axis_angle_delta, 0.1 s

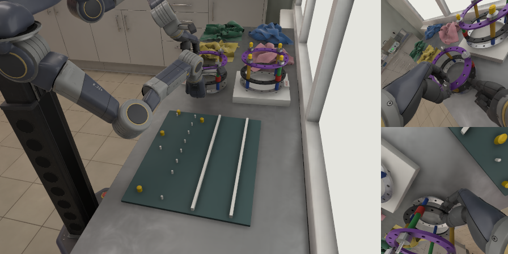R 496 211 52, 12 94 -31, -4 -30 -95, 0, tips 14 39 123, 23 54 125, 6 53 126, -10 43 56, -22 42 51. L 444 245 140, 0 -1 -100, -57 -82 1, 19, tips 15 -28 124, 24 -62 125, 6 -63 125, -10 -40 63, -21 -39 57. Base. Camera 548 -823 641, -9 78 -62, 100 8 -4

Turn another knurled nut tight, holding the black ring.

right position: 0.0 0.0 0.0; rotation: -0.87 0.49 0.03 0.2; thumb: 0.1 2.5 -1.1; index: -0.1 -0.9 -0.3; middle: -0.2 -2.4 -1.8; ring: 0.0 -0.1 0.0; little: 0.0 0.0 0.0
left position: 0.0 0.1 0.0; rotation: 0.02 0.00 -1.00 25.5; gripper: 0.4; thumb: 0.0 -0.8 -0.2; index: 0.0 0.3 -0.1; middle: 0.0 0.3 -0.1; ring: 0.0 0.0 -0.2; little: 0.1 -0.1 -0.2
base: 0.0 0.0 0.0
